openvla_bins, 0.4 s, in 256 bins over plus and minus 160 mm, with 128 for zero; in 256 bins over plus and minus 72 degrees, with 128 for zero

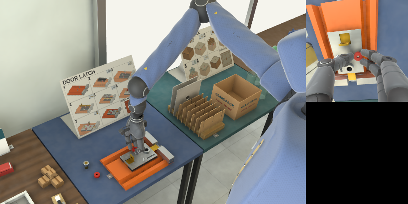R -83 214 1656, -6 77 63, -50 -58 65, 16, tips 0 -19 176, 15 20 177, -15 19 178. Base. Camera 1283, 7 -77 -64

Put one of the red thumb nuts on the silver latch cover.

127 128 127 126 169 162 2 128 128 128 128 128 128 128 128 128 128 128 128
